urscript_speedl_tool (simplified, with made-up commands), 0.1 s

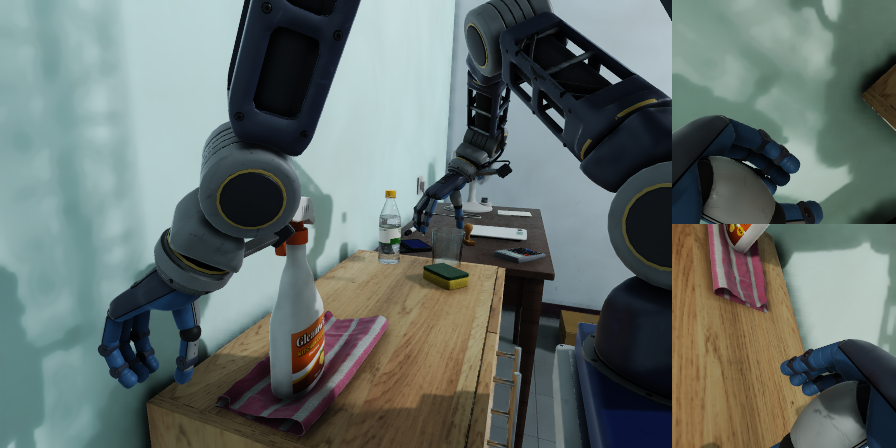R 229 198 863, 0 100 0, -95 -1 -31, 80, tips 13 -7 104, 18 85 105, 4 86 106, -11 86 102. L -165 220 352, 0 100 0, 96 0 -27, 25, tips 12 -20 105, 17 -58 105, 3 -58 105, -11 -58 102. Camera 352, 0 22 98, 100 0 0

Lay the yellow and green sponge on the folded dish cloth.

right: speedl(in_tool([-0.099, -0.162, 0.117, -0.02, 0.02, -0.32]), a=5)
right: rq_move(2)
right: set_thumb([0.000, 0.000, 0.000])
right: set_index([0.000, 0.000, 0.000])
right: set_middle([0.000, 0.000, 0.000])
right: set_ring([0.000, 0.000, 0.000])
left: speedl(in_tool([0.000, 0.000, 0.000, 0.00, 0.00, 0.00]), a=5)
left: rq_move(176)
left: set_thumb([0.000, 0.000, 0.000])
left: set_index([0.000, 0.000, 0.000])
left: set_middle([0.000, 0.000, 0.000])
left: set_ring([0.000, 0.000, 0.000])
